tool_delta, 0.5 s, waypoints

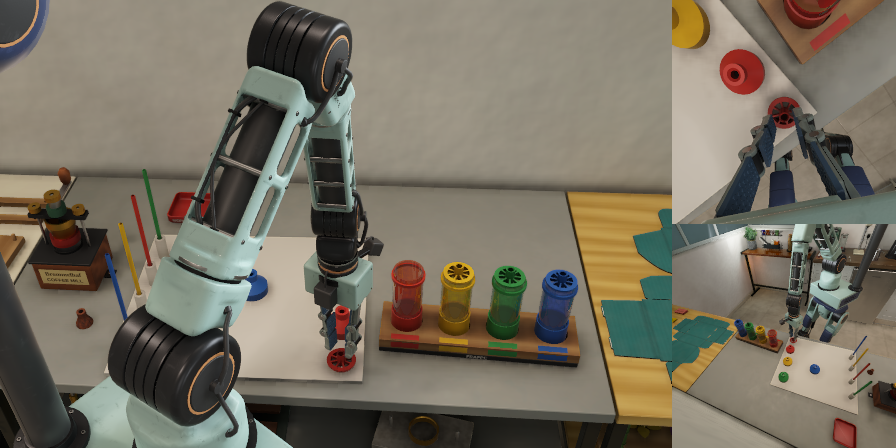R -20 991 882, 0 100 0, 86 0 -51, 27. Base. Camera 1058, -2 64 77, 100 3 0

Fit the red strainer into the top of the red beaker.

R500500523
